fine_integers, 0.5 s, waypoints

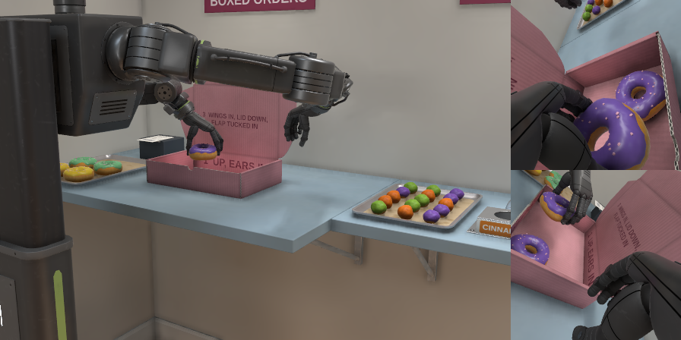R 566 -252 1004, 6 17 -98, 31 93 18, 34, tips 13 16 104, 18 63 106, 3 63 105, -11 63 102, -23 65 92. L 508 18 952, 0 0 -100, -59 81 0, 69, tips 13 2 104, 18 -81 105, 4 -79 105, -11 -75 102, -23 -76 91. Base. Camera -760 -1003 1262, 81 54 -22, 55 -83 0
56591,-25194,100403,4956,30591,2697,3431,1281,1579,10412,1789,6266,10572,304,6275,10542,-1057,6321,10205,-2320,6509,9180,50805,1839,95175,9669,-29877,23,6937,1266,197,10422,1800,-8082,10523,379,-7918,10499,-1092,-7462,10220,-2274,-7566,9136,0,0,0

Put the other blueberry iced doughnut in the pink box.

56587,-25188,100414,4957,30594,2685,3426,1257,1511,10437,1715,6327,10573,301,6281,10539,-1039,6266,10200,-2312,6515,9177,50330,1849,90466,9669,-29879,26,5459,1253,-315,10481,1797,-7739,10504,370,-7774,10474,-1074,-7363,10221,-2281,-7560,9139,-12,-3,0
